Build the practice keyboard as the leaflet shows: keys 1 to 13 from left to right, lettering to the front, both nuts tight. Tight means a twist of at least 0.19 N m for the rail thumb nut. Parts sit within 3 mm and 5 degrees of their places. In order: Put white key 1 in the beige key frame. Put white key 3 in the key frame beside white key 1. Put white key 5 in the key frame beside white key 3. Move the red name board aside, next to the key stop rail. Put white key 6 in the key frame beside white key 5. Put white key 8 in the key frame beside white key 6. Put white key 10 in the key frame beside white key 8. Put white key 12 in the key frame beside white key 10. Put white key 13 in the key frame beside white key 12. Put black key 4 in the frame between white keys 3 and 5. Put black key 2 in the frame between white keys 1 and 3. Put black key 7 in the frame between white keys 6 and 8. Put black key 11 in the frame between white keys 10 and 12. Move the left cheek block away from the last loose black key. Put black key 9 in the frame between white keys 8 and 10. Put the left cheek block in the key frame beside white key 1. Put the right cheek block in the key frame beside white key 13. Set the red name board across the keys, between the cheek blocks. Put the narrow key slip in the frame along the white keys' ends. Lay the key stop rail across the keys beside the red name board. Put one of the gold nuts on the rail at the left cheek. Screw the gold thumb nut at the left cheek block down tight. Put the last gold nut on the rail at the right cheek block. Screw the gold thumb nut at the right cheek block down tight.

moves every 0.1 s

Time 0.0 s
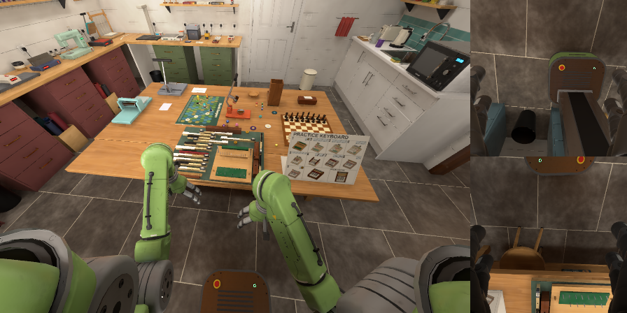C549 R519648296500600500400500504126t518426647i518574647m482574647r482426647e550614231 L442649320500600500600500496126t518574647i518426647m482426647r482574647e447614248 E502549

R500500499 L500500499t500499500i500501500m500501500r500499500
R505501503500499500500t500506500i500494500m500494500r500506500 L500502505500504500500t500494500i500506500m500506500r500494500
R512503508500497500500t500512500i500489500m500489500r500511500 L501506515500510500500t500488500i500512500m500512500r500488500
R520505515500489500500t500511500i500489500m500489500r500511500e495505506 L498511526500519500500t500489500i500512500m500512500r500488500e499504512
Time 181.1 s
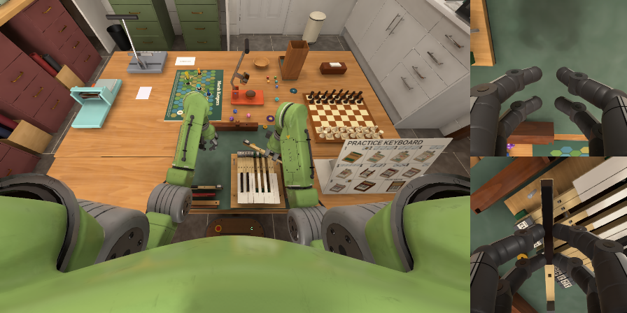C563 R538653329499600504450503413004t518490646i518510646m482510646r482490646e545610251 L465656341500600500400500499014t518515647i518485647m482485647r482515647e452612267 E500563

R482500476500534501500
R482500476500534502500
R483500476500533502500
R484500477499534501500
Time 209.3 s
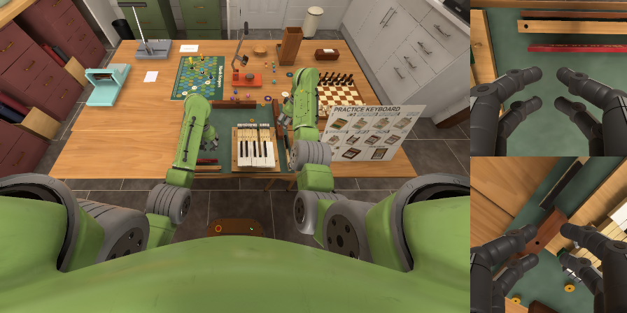C563 R562660376500600500430500428022t518482647i518520647m482519647r482481647e553606300 L465658341500600500400500501014t519515647i518485647m482485646r482515646e452611266 E500563

R502499488500459500500t500502500i500498500m500498500r500502500e501495491 Le500501501
R503499487500460500500t500504499i500494498m500494498r500506498
R503500487500460500500t500508497i500489496m500489496r500511496
R503501487499460500500t500499501i500501501m500501501r500499501
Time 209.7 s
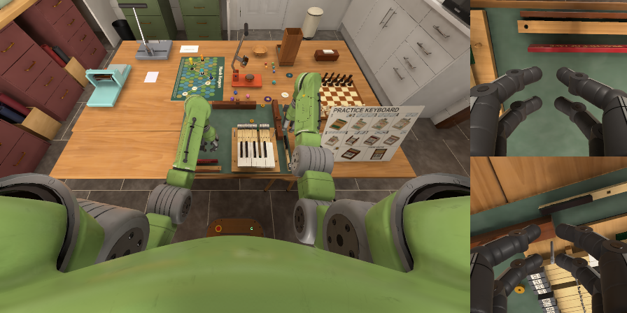C563 R564661372500600501475500403014t518485646i518515645m482515645r482485645e553606295 L465659341500600500400500501014t519515647i518485647m482485646r482515646e452612266 E500563

R503499488500460500500
R504499488500460500500
R504499488500460500500
R503499488500460500500
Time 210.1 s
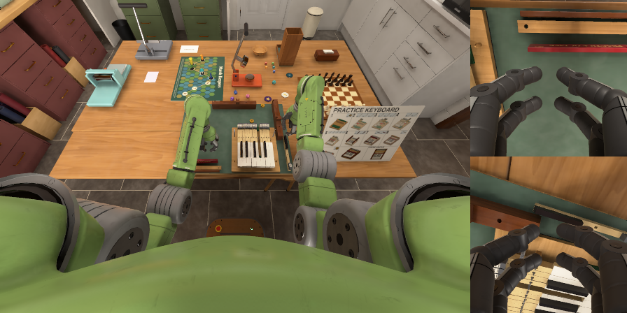C563 R565661367500600500539500408017t518484647i518516646m482516646r482484646e554605291 L465659341500600500400500501014t519515647i518485647m482485646r482515646e452612266 E500563

R502500488500459500500
R502500489500459500500
R502500490500460499500
R502500492500460499500
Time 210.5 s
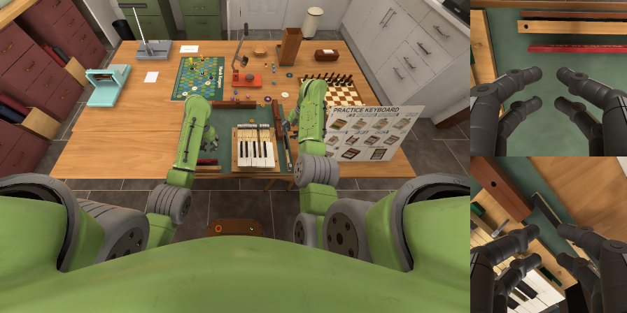C563 R566662363500600500584500445017t518484647i518517647m482516647r482484647e554604287 L465659341500600500400500501014t519515647i518485647m482485646r482515646e452612267 E500563

R502500494500460500500
R502500494499461500500
R502506492500470500500
R503518488500484500500
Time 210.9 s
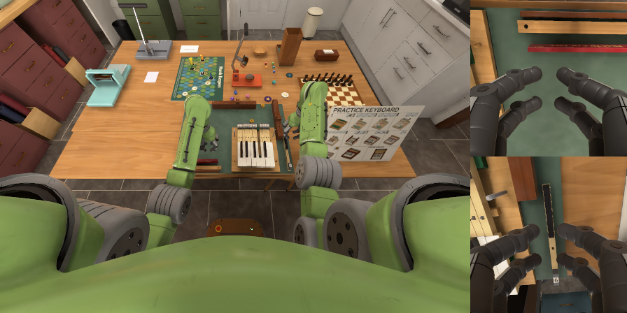C563 R567662361500600500600500491017t518484647i518517647m482516647r482484647e554602284 L465659341500600500400500501014t519515647i518485647m482485646r482515646e452612266 E500563

R503524488
R501522493
R500514498
R499506499
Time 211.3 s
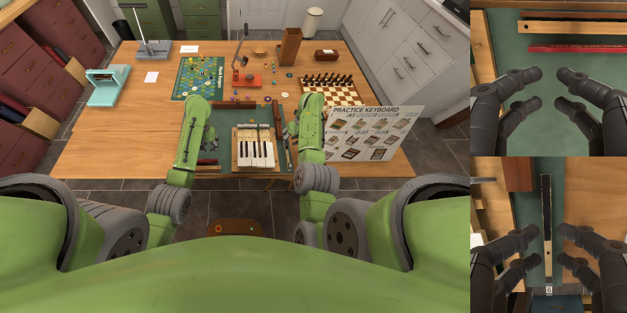C563 R568672358500600499600500499017t518484647i518517647m482516647r482484647e554607282 L465659341500600500400500501014t519515647i518485647m482485646r482515646e452612267 E500563

hold
hold
hold
R500499499
R500500500
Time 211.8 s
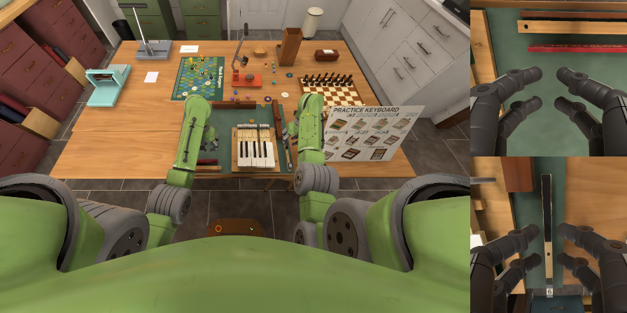C563 R568672358500600500600500499017t518484647i518517647m482516647r482484647e554607282 L465659341500600500400500501014t519515647i518485647m482485646r482515646e452612267 E500563

R499506501
R498512501
R498515501
R499514500
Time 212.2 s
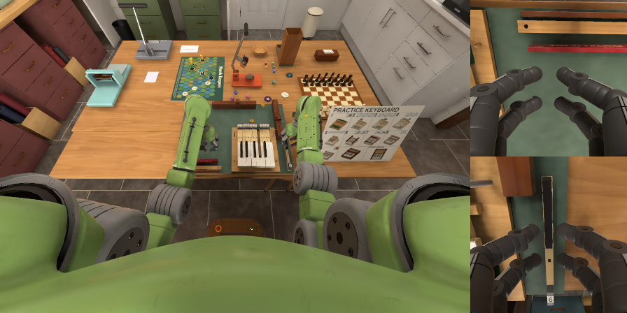C563 R568676358500600499600500499017t518484647i518517647m482516647r482484647e554608283 L465659341500600500400500501014t519515647i518485647m482485646r482515646e452612267 E500563

R500513499
R500512499
R500510499
R499509499
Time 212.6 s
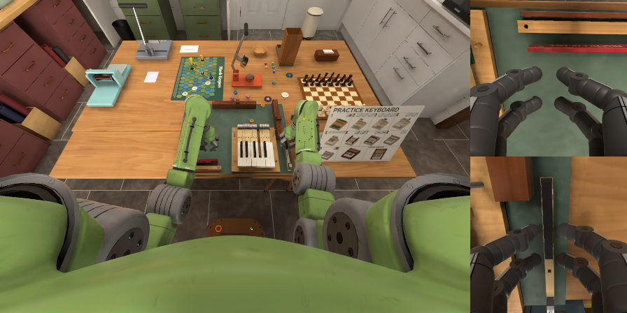C563 R568681358500600500600500499017t518484647i518517647m482516647r482484647e554610283 L465659341500600500400500501014t519515647i518485647m482485646r482515646e452612267 E500563

R500505499
R500502499
hold
Rt500503500i500497500m500497500r500503500
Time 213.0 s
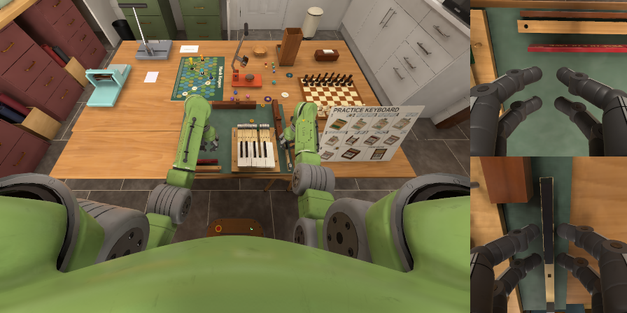C563 R568683358500600500600500499017t518484647i518517647m482516647r482484647e554611283 L465659341500600500400500501014t519515647i518485647m482485646r482515646e452612266 E500563

Rt500506500i500495500m500495500r500505500
hold
Rt500506500i500495500m500495500r500505500
Rt500501500i500495500m500495500r500505500
